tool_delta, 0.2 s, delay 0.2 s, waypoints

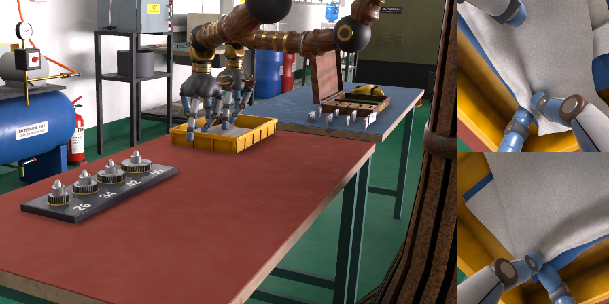R 26 382 1885, 0 100 0, -98 0 21, 0, tips 0 2 177, 118 0 176, 0 21 175, -118 0 176. L -74 380 1699, 0 100 0, 98 0 -21, 0, tips 0 10 181, 117 0 176, 1 -10 183, -118 0 176. Base. Camera 424, 1 26 97, 100 -4 0

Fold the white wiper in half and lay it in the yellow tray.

R500500489500500500541t500467503i527500483m500509504r473500483 L500500489500500500544t500520498i526500483m499478496r472500482 B500501500
